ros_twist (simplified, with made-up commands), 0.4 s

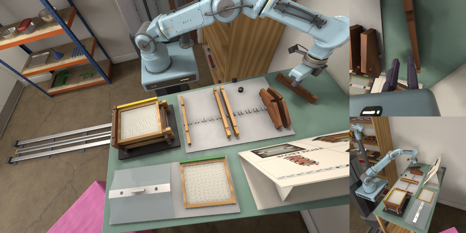R 426 577 72, 6 -10 -99, -43 89 -12, 18. Base. Camera 821 139 650, -51 -11 -86, 11 98 -19

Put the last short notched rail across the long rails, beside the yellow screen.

twist: {linear: {x: -0.010, y: 0.020, z: -0.016}, angular: {x: 0.10, y: 0.05, z: 0.00}}
gripper: {position: 0.018}
cmd_vel: {linear: {x: 0.000, y: 0.000}, angular: {z: 0.000}}
